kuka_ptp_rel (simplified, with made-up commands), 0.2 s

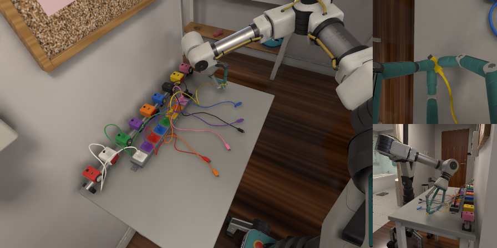R joints 109 61 -121 102 82 -101 -17, 500 -526 35, -30 -46 -84, 46 70 -54, 6, tips 0 -7 196, 11 5 198, -10 0 198. Torso joints 277. Base. Camera 277 201 681, 32 -53 -79, -88 -47 -4

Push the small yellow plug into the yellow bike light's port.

PTP_REL {A1 1.03, A2 3.52, A3 2.31, A4 1.39, A5 0.59, A6 3.97, A7 -5.14}
GRIP(0.0)
